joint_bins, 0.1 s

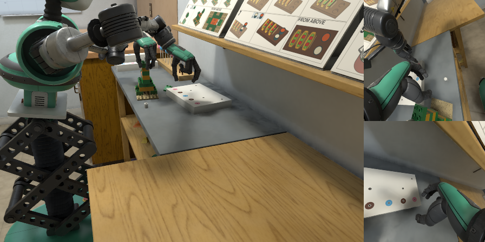R joints 131 47 -111 117 -110 87 -81, 527 -172 953, 0 0 -100, 86 -50 0, 53, tips 15 13 124, 24 81 126, 6 81 125, -10 40 66, -21 39 59. L joints 74 24 -47 125 67 -94 21, 398 -38 985, 1 -2 -100, -48 88 -2, 36, tips 15 -22 124, 24 -73 126, 6 -73 125, -10 -41 64, -21 -40 58. Torso joints 177. Base. Camera 161 -1233 1267, 29 87 -40, 95 -32 -1

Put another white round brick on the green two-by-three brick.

128 128 128 128 128 128 128 141 128 128 128 128 128 128 128 128 128 128 128 128 128 128 128 120 127 117 127 117 136 126 96 128 128 128 128 128 128 128 128 128 128 128 128 128 128 128 128 128 128 128
